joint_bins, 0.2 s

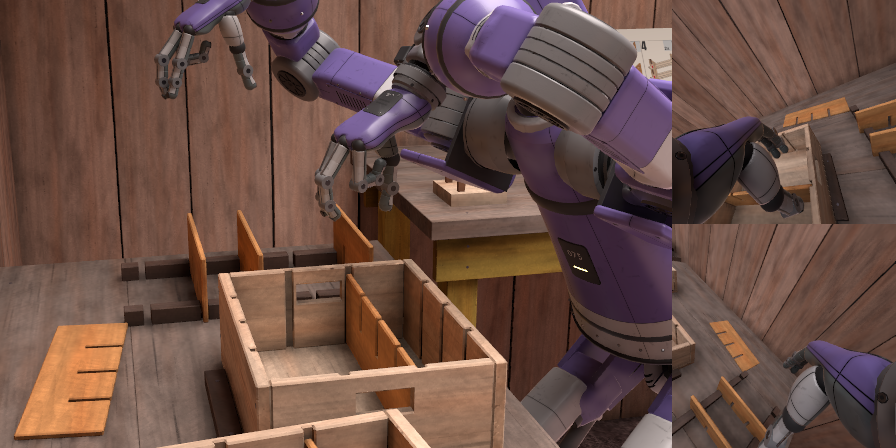R joints 151 79 -64 115 94 -105 40, 419 -338 294, -1 3 -100, 100 -7 -1, 96, tips 15 -12 123, 24 105 124, 6 106 125, -10 40 66. L joints 153 19 -80 131 83 -101 113, 384 -30 192, 6 -5 -100, -100 -2 -6, 64, tips 15 -7 125, 24 -85 126, 7 -86 125, -10 -40 66. Torso joints 271. Base. Camera 1029 907 506, -52 -80 -29, -84 55 0

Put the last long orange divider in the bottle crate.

140 124 117 127 128 126 129 255 128 128 128 128 128 128 128 128 128 128 128 128 128 128 128 128 128 128 128 168 128 128 128 128 128 128 128 128 128 128 128 128 127 128 128 128
